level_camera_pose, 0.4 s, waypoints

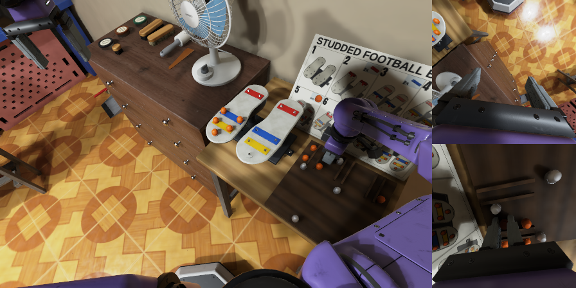R 285 658 360, 0 100 0, -65 0 -76, 18. L -383 264 442, 0 100 0, -100 0 -10, 94. Base. Camera 681, -10 83 55, 99 13 0
R571665340500600500435500424018 L404566360500600500400500490094 B500500500

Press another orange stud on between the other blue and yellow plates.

R558634339500600500435500424000
